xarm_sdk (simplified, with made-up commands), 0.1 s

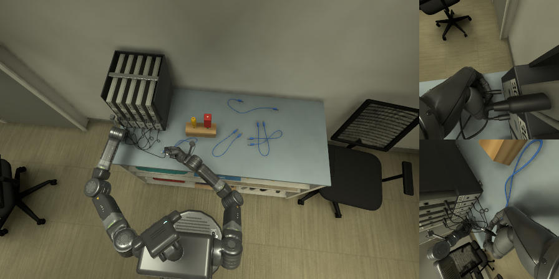R 546 179 104, 6 100 4, 58 0 -82, 0, tips 18 36 106, 19 55 108, 7 45 63, -10 42 56, -22 42 51. L 670 460 9, 51 -32 -80, 18 -87 46, 0, tips 15 -37 105, 19 -51 108, 6 -45 63, -11 -43 56, -22 -42 51. Base. Camera 157 -117 1354, 35 3 -93, 9 -100 1
right.set_servo_cartesian([545.5, 179.4, 104.4, -87.2, -35.3, -5.0])
right.set_gripper_position(0)
right.move_thumb(17.5, 35.6, 106.0)
right.move_index(18.8, 54.7, 108.1)
right.move_middle(6.8, 44.8, 63.1)
right.move_ring(-9.8, 42.2, 55.9)
right.move_little(-21.9, 41.6, 50.8)
left.set_servo_cartesian([670.2, 459.5, 9.5, 150.2, -22.4, 24.2])
left.set_gripper_position(0)
left.move_thumb(14.9, -36.9, 104.6)
left.move_index(19.2, -51.3, 107.6)
left.move_middle(6.2, -44.8, 63.1)
left.move_ring(-10.5, -43.3, 56.3)
left.move_little(-21.9, -41.8, 50.8)
base.move(0.0, 0.0, 0.0)

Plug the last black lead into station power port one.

right.set_servo_cartesian([545.3, 179.3, 104.2, -87.2, -35.3, -5.0])
right.move_thumb(19.1, 47.6, 99.7)
right.move_index(21.6, 43.2, 100.5)
right.move_middle(6.8, 44.9, 63.1)
right.move_ring(-9.9, 42.3, 55.8)
right.move_little(-21.4, 41.2, 51.1)
left.set_servo_cartesian([663.1, 458.4, 10.5, 150.2, -22.4, 24.1])
left.move_thumb(18.8, -47.8, 99.6)
left.move_index(21.5, -40.3, 100.5)
left.move_middle(6.1, -44.8, 63.1)
left.move_ring(-10.7, -43.6, 56.1)
left.move_little(-21.5, -41.8, 50.7)
